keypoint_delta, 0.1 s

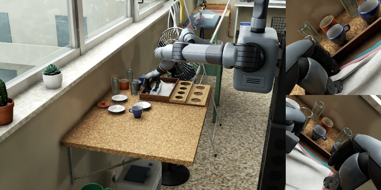R 158 655 2003, 0 100 -3, -97 1 23, 23, tips 17 27 123, 25 67 125, 6 67 125, -14 67 121. L 56 752 1882, 1 100 3, 94 0 -33, 17, tips 17 -28 123, 25 -61 124, 6 -63 124, -14 -63 121. Base. Camera 794, 0 39 92, 100 0 0

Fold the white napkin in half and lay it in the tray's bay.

R500500500505500499496500501t500500500i500500500m500500500r500500500 L500500500493500503507500497t500496500i499504501m500505500r500505500 B500500500
